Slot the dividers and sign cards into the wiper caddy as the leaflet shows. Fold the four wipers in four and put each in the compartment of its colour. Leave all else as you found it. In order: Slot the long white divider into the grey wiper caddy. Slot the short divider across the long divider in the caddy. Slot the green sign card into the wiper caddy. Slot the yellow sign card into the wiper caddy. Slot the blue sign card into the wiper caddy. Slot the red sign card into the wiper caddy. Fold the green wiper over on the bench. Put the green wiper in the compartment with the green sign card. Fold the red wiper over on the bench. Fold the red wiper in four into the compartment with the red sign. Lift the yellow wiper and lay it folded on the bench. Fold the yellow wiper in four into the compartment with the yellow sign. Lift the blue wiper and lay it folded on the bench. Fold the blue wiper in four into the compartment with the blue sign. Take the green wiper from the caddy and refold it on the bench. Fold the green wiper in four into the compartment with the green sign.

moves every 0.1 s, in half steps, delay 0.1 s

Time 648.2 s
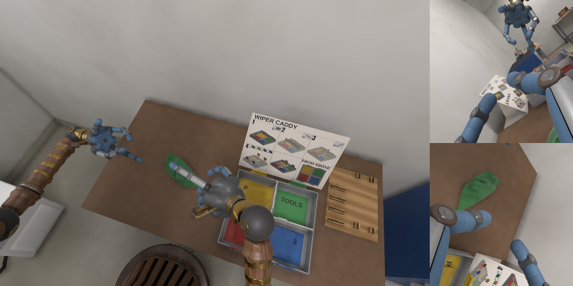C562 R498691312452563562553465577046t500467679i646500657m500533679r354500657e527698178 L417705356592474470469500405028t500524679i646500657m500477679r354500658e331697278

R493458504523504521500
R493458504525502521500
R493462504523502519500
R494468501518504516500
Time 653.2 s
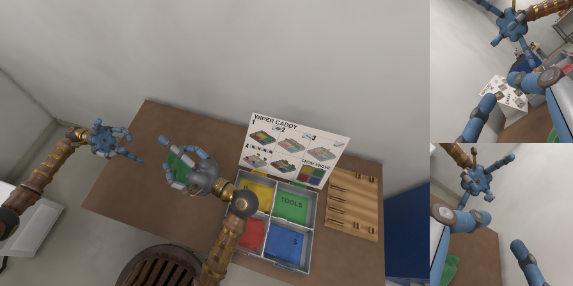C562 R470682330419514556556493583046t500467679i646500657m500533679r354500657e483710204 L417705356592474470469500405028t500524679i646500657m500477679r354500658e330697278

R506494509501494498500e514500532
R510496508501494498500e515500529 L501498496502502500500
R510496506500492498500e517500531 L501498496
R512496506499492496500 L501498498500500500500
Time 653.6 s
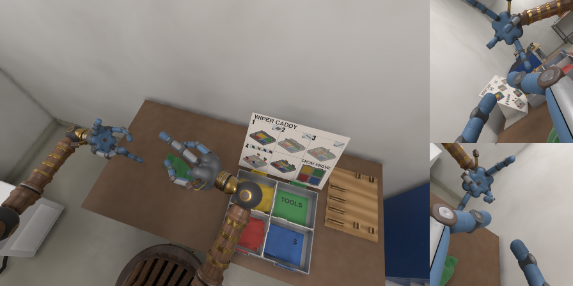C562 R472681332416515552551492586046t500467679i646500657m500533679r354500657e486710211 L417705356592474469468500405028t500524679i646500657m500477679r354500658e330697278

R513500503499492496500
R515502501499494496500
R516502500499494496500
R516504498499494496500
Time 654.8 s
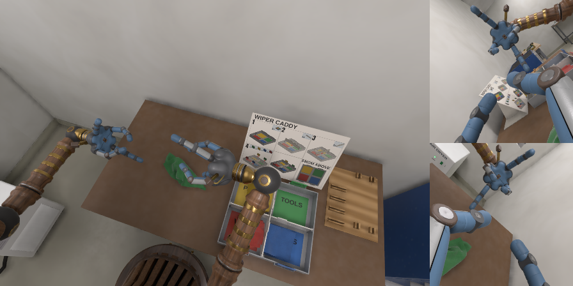C562 R483688331411528537537493593046t500467679i646500657m500533679r354500657e501709219 L417705356592474470469500405028t500524679i646500657m500477679r354500658e330697278

R519514485495496495500e529496501
R519516485495494495500e529496501
R519516485495494495500e529494499
R519514485493496496500e526494498
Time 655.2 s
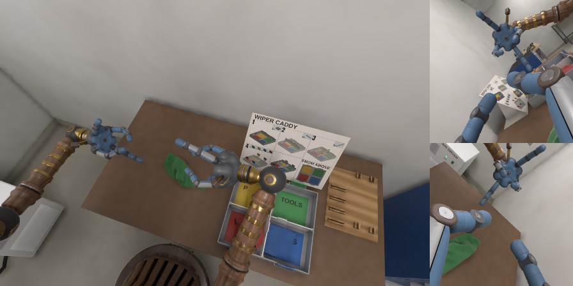C562 R487691328411532533534496594046t500467679i646500657m500533679r354500657e506708219 L417705356592474470469500405028t500524679i646500657m500477679r354500658e330697278

R519514485493496496500e524496496
R517514486495496497500e524496496
R517512484495496497500e523496495
R515512484495498497500e521496495
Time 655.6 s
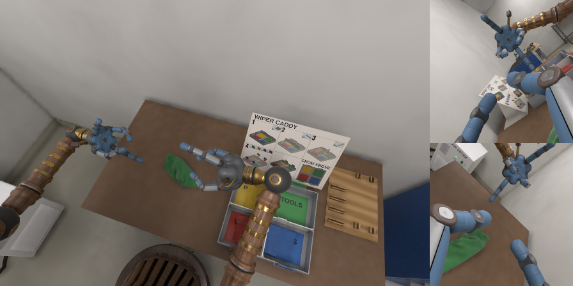C562 R491695325411536529531499595046t500467679i646500657m500533679r354500657e510707218 L417705356592474470469500405028t500524679i646500657m500477679r354500658e330697278

R513512487495498497500e519496495
R513512487495498497500e519496495
R511510487496498499500e518496496
R509508488498498499500e516496496
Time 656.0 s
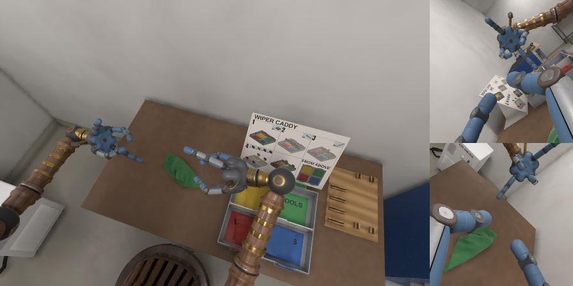C562 R494698323412538527530502595046t500467679i646500657m500533679r354500657e512707216 L417705356592474470469500405028t500524679i646500657m500477679r354500658e330697278

R509508488498498499500
R508506490498498499500
R506504492498498499500
R504504493
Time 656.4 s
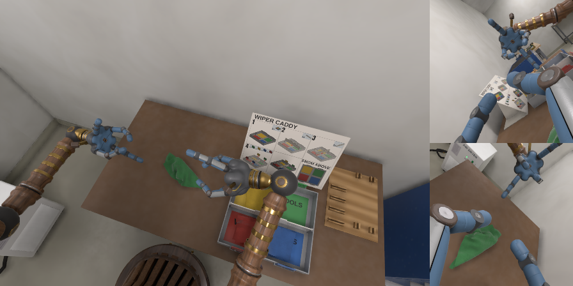C562 R496699321412540525529504596046t500467679i646500657m500533679r354500657e514706216 L417705356592474470469500405028t500524679i646500657m500477679r354500658e330697278

R503502493
R501500496
Re516496498
hold
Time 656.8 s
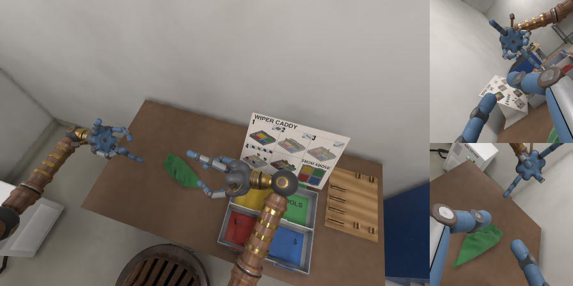C562 R496700321412540525528504596046t500467679i646500657m500533679r354500657e514706215 L417705356592474470469500405028t500524679i646500657m500477679r354500658e330697278

hold
hold
hold
R499500496500500498500
R500498498
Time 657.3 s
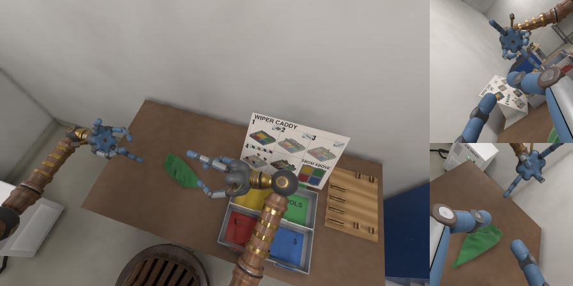C562 R496700321412540525528504596046t500467679i646500657m500533679r354500657e515706215 L417705356592474470469500405028t500524679i646500657m500477679r354500658e330697278

R500498500500498498500
R500498500499496496500
R498498500501496496500
R496496501503496493500
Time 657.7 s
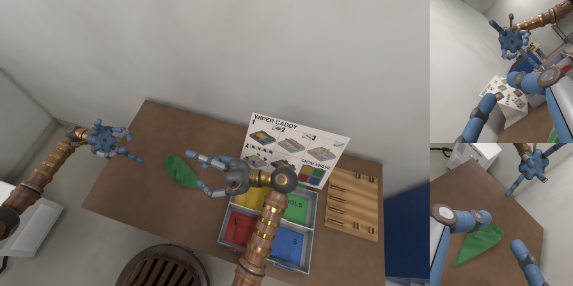C562 R496700321412542523527504596046t500467679i646500657m500533679r354500657e517706216 L417705356592474470469500405028t500524679i646500657m500477679r354500658e330697278

R495496503503496493500
R495496503500494492500e536488504
R495496503500494490500
R495496505502492489500e543484508
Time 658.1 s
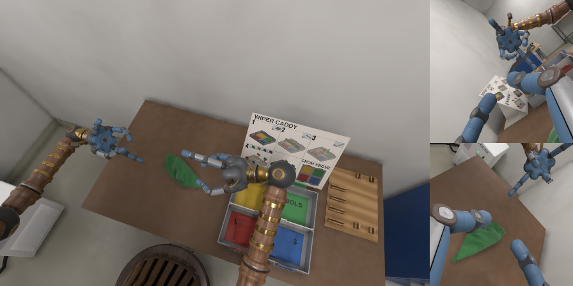C562 R495699323415549519522501597046t500467679i646500657m500533679r354500657e524703217 L417705356592474470469500405028t500524679i646500657m500477679r354500658e330697278

R491496506504492489500
R491496506504492489500e545480510
R491496506503490487500e552476512
R489496507503490485500e551474517
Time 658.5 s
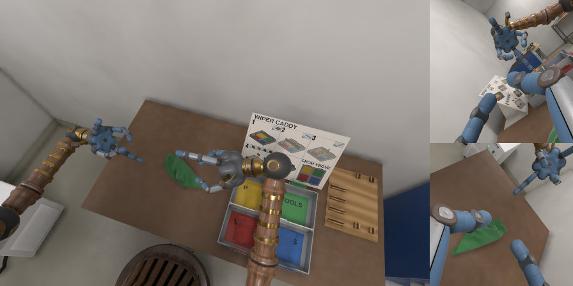C562 R493699324419556514515497599046t500467679i646500657m500533679r354500657e534699219 L417705356592474470469500405028t500524679i646500657m500477679r354500658e330697278

R487496505503488485500e548474520
R489496505503488485500e550470521
R487498505505488485500e551466523
R487498505505488485500e551464525
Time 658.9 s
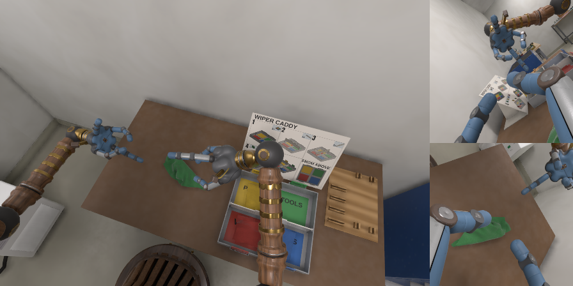C562 R490699326425566508505494600046t500467679i646500657m500533679r354500657e544693224 L417705356592474470469500405028t500524679i646500657m500477679r354500658e330697278

R487498505505488485500e552460529
R487498505504486483500e550458531
R486500503504486483500e547454534
R486502503504486483500e547452534
